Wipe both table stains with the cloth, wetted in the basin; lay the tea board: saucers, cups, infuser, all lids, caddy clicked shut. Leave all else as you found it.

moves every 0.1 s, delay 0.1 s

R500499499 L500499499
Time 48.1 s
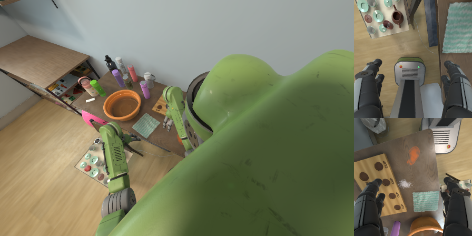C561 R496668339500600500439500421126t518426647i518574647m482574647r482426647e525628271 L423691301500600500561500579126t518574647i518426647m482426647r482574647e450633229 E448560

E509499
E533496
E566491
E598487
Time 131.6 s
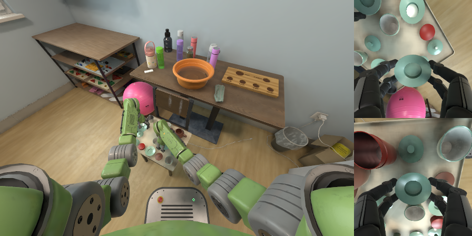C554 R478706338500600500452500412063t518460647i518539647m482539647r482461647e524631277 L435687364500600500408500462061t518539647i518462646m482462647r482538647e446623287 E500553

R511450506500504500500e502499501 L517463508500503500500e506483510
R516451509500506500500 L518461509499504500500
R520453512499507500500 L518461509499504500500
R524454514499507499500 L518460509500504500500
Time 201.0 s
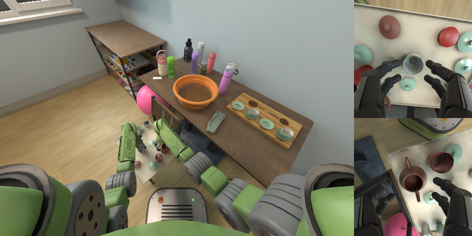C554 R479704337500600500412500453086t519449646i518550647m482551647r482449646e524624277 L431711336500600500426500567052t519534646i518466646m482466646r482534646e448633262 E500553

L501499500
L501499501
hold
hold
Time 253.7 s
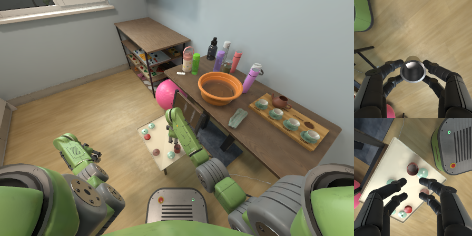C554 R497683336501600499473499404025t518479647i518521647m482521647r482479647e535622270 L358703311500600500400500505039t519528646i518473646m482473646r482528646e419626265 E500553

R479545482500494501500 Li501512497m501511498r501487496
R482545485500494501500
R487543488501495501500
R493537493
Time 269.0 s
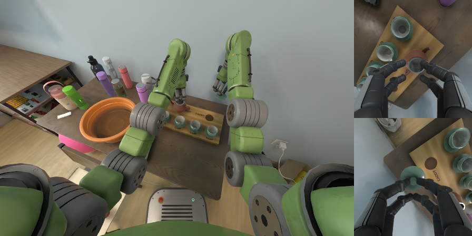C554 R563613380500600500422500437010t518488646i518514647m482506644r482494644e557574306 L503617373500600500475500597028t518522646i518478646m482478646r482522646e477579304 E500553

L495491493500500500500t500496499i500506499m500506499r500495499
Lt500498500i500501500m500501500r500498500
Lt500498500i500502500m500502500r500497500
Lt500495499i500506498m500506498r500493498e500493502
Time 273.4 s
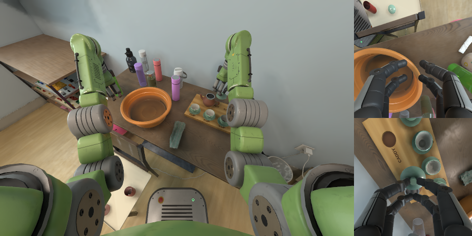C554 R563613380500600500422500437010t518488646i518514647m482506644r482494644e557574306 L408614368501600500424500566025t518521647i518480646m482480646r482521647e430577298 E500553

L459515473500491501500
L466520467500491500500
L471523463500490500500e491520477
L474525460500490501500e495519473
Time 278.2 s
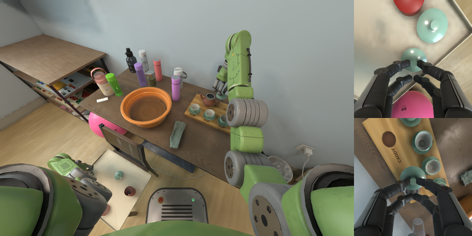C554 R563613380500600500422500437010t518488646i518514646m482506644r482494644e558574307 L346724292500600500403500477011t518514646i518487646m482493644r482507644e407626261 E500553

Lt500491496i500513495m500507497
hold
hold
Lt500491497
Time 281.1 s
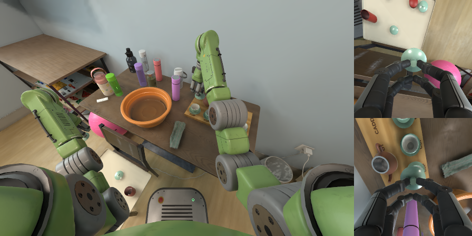C554 R531613379500600500436500423010t518488646i518514646m482506644r482494644e542575306 L376637329500600500404500529010t518514646i518488646m482494644r482506644e424598273 E500553

L526470538500510499500
L526472541500510499500
L526473542500509500500
L528474540501509500500
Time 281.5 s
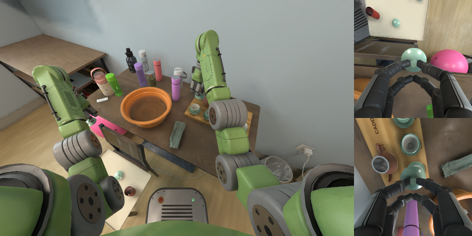C554 R531613379500600500436500423010t518488646i518514646m482506644r482494644e542575306 L387625347500600499409501542010t518514646i518488646m482494644r482506644e425587285 E500553

L532475538501509500500
L538478534501509500500
L543481530501509500500
L547486524501509500500
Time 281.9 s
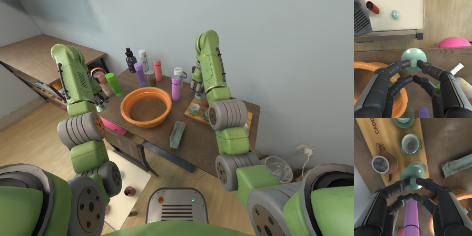C554 R531613379500600500436500423010t518488646i518514646m482506644r482494644e542575306 L402616363500600499416501554010t518514646i518488646m482494644r482506644e430578295 E500553

L550489520501509500500
L553492515500509500500
L554494510500509500500e525493506
L555496507501509500500e525496503
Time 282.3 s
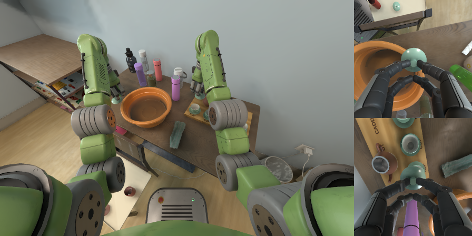C554 R531613379500600500436500423010t518488646i518514646m482506644r482494644e542575306 L422613370500600499423500564010t518514646i518488646m482494644r482506644e437576299 E500553

L556498504501509499500
L556500504500509499500
Rt500509496i500487495 L555499504500509500500
L555499504500509500500
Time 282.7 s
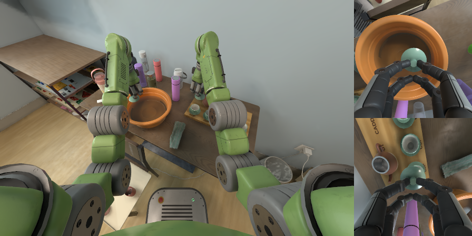C554 R531614379500600500436500423010t518488646i518514646m482506644r482494644e542575306 L449614374500600500434500575010t518514646i518488646m482494644r482506644e451576300 E500553

L556499503500509499500
L554498503500509499500
L551499503501509500500
L542499502501507500500
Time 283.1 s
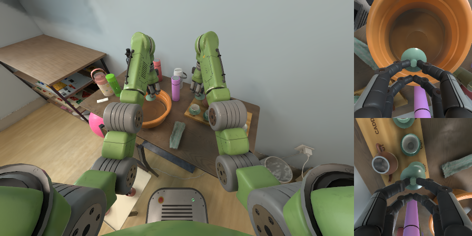C554 R531614379500600500436500423010t518488646i518514646m482506644r482494644e542575305 L472614376500600500445500584010t518514646i518488646m482494644r482506644e462576303 E500553

L531499501500505499500
L516499500500503499500
hold
hold
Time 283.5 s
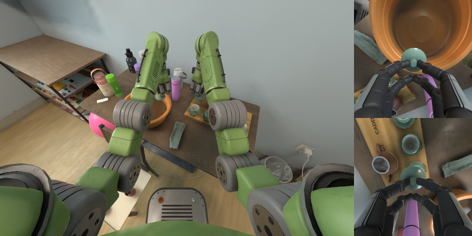C554 R531614379500600500436500423010t518488646i518514646m482506644r482494644e541575305 L481614377500600499449501586010t518514646i518488646m482494644r482506644e466575305 E500553

hold
hold
hold
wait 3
B499499496
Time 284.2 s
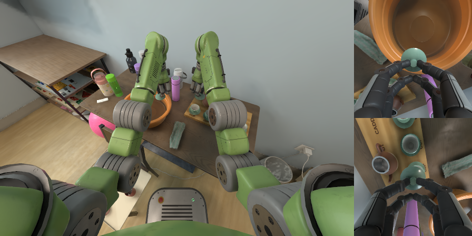C554 R531614379500600500436500423010t518488646i518514646m482506644r482494644e542575305 L481614377500600500449501586010t518514646i518488646m482494644r482506644e466575305 E500553

B496496484
B493493467
B489489452
B487486441
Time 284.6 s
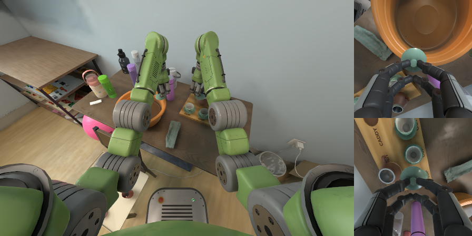C554 R531614378500600500436500423010t518488646i518514646m482506644r482494644e543575305 L481614376501600500449501586010t518514646i518488646m482494644r482506644e467575304 E500553

B485485435
B485486434
B486487439
B489489449
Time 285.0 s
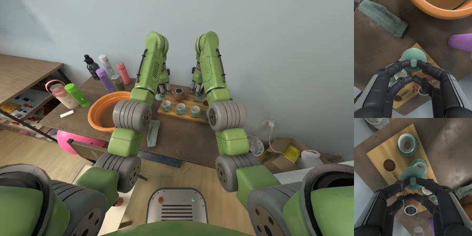C554 R531614378499600500436500423010t518488646i518514646m482506644r482494644e541575305 L480614376500600500449500586010t518514646i518488646m482494644r482506644e465575305 E500553

B492492463
B496495480
hold
hold
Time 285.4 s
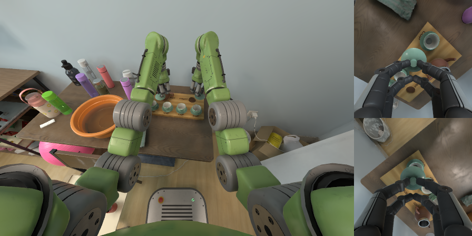C554 R531614379499600500436500423010t518488646i518514646m482506644r482494644e541576306 L480614377500600500449500586010t518514646i518488646m482494644r482506644e465575305 E500553

hold
hold
L501498497
hold
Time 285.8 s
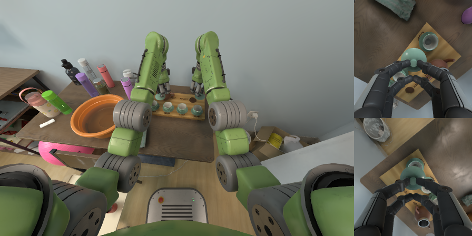C554 R531614378500600500436500423010t518488646i518514646m482506644r482494644e542575305 L481614376500600500449501586010t518514646i518488646m482494644r482506644e466575304 E500553

hold
hold
hold
hold
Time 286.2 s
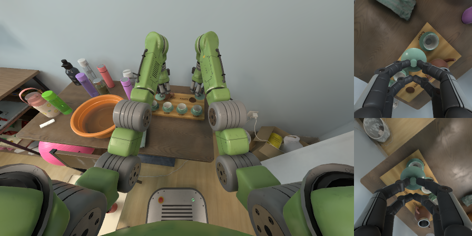C554 R531614379500600500436500423010t518488646i518514646m482506644r482494644e542575305 L481614376500600500449501586010t518514646i518488646m482494644r482506644e466575304 E500553

R491504498500499500500 L493502502500498500500
R481511499500498500500 L484507507500495500500
R470518500500496499500 L475513513501492500500
R462521500500495500500 L470517516501491500500
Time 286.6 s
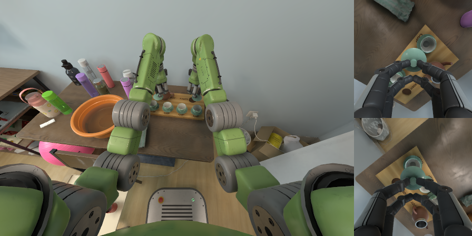C554 R525617379500600500438500422010t518488646i518514646m482506644r482494644e539577306 L476616379500600500445500584010t518514646i518488646m482494644r482506644e464577306 E500553

R460522500500495500500 L471522515500490500500
R463522500501496500500 L477524512500491500500
R471519499501497500500 L486523506501495500500
R481515498500497501500 L494519501
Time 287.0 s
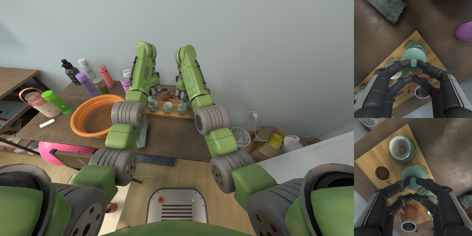C554 R508628379501600500444500417010t518488646i518514646m482506644r482494644e530585307 L465627386501600500434501575010t518514646i518488646m482494644r482506644e459584311 E500553

R491507498 L499511498
L501503498
R501499499
hold
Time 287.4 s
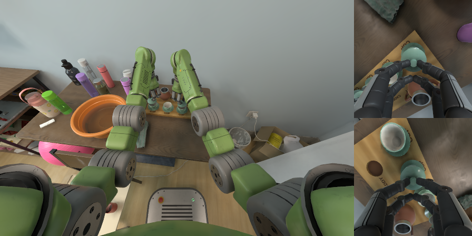C554 R505630379500600500445500416010t518488646i518514646m482506644r482494644e529586308 L464630386500600500434500575010t518514646i518488646m482494644r482506644e458587311 E500553

hold
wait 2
R502499499
hold
hold
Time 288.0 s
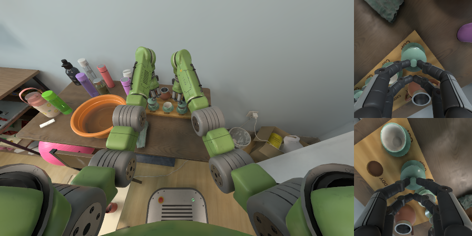C554 R506631379500600500445500416010t518488646i518514646m482506644r482494644e529587308 L464630386500600500434500575010t518514646i518488646m482494644r482506644e458587311 E500553

L501499499
hold
R500503498 L501503498
R500510497 L501511498500499501500
R500514498 L500514499
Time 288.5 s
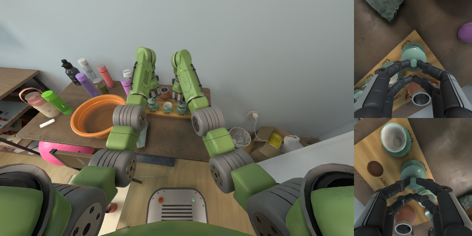C554 R506632379500600500445500416010t518488646i518514646m482506644r482494644e529588307 L464632386500600500434500575010t518514646i518488646m482494644r482506644e459589311 E500553

R500512499 L500512499
R500507499t500504498i500494498m500497499r500503499 L500507499t500495499i500507498m500503499r500497499
R500503498t500501500i500499500m500499500r500501500 L500503498t500499500i500501500m500501500r500499500
R501499498501500500500t500499500i500501500m500501500r500499500 Lt500501500i500499500m500499500r500501500
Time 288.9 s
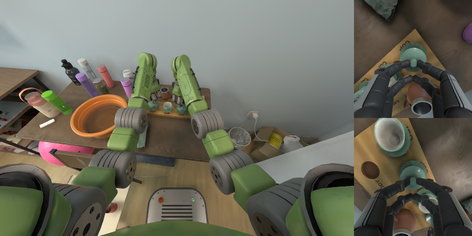C554 R505637379500600500445500416010t518488646i518514646m482506644r482494644e529590307 L464637386500600500434500575010t518514647i518488646m482494644r482506644e459591310 E500553

R501499498t500499500i500502500m500502500r500498500 Lt500501500i500498500m500498500r500502500
Rt500498500i500502500m500502500r500498500 Lt500502500i500498500m500498500r500502500
Rt500497500i500503500m500503500r500497500 Lt500503500i500497500m500497500r500503500
Rt500494500i500505500m500509501r500492501 Lt500506499i500493500m500491501r500509501
